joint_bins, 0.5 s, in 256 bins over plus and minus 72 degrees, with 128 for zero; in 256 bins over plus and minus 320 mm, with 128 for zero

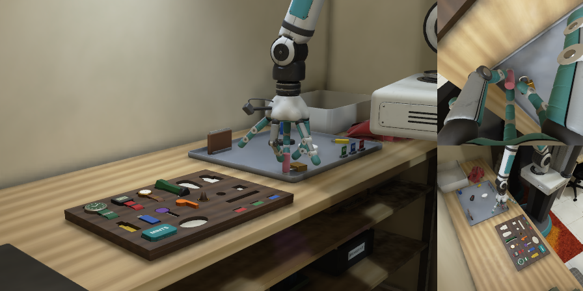R joints 4 26 133 1 21 96, 434 -26 839, 0 0 -100, -18 -98 0, 27, tips 0 -21 147, 113 -37 129, 13 18 147, -13 18 147, -109 -35 133. Torso joints 680. Base. Camera -108 1140 1179, 52 -82 -24, -85 -53 -1

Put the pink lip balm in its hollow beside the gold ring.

128 130 128 128 127 128 44 128 128 128 128 128 128 128 128 128 128 128 128 128 128 128 128 128 128 128
